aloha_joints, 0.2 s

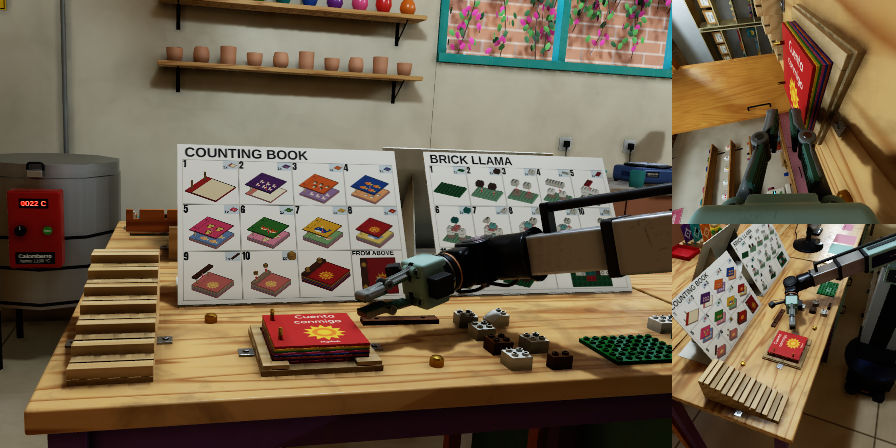R joints 57 74 103 102 82 -76 170, 602 -459 926, 92 35 -19, -21 0 -98, 13. Torso joints 666. Camera 870 413 1202, -23 -96 -17, -97 23 5
[1.002, 1.288, 0.103, 0.102, 1.435, -1.322, 2.964, 0.14, 0.666]

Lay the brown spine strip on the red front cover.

[1.016, 1.329, 0.096, 0.095, 1.422, -1.341, 2.871, 0.14, 0.666]
